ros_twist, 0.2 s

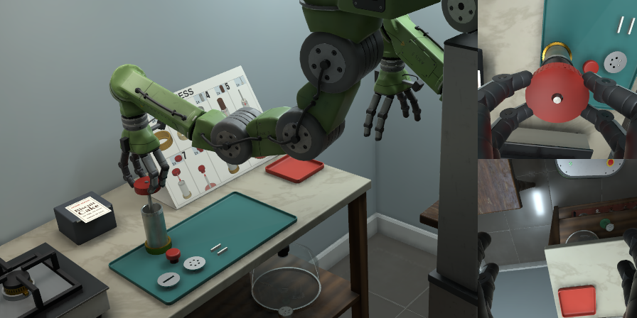R 323 -215 220, 0 0 -100, 0 100 0, 126, tips 18 -74 147, 18 74 147, -18 74 147, -18 -74 147. L 592 356 192, 0 0 -100, -98 -21 0, 46, tips 19 31 146, 18 -32 146, -18 -31 146, -18 31 146. Base. Camera -708 996 947, 73 -51 -45, -61 -78 -10

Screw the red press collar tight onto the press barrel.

right_twist: {linear: {x: 0.000, y: 0.000, z: 0.000}, angular: {x: 0.00, y: 0.00, z: 0.00}}
right_gripper: {position: 0.126}
right_thumb: {thumb_x: 0.000, thumb_y: 0.000, thumb_z: 0.000}
right_index: {index_x: 0.000, index_y: 0.000, index_z: 0.000}
right_middle: {middle_x: 0.000, middle_y: 0.000, middle_z: 0.000}
right_ring: {ring_x: 0.000, ring_y: 0.000, ring_z: 0.000}
left_twist: {linear: {x: 0.002, y: 0.002, z: -0.055}, angular: {x: 0.00, y: 0.00, z: 0.00}}
left_gripper: {position: 0.031}
left_thumb: {thumb_x: 0.000, thumb_y: 0.000, thumb_z: 0.000}
left_index: {index_x: 0.000, index_y: 0.000, index_z: 0.000}
left_middle: {middle_x: 0.000, middle_y: 0.000, middle_z: 0.000}
left_ring: {ring_x: 0.000, ring_y: 0.000, ring_z: 0.000}
cmd_vel: {linear: {x: 0.000, y: 0.000}, angular: {z: 0.00}}
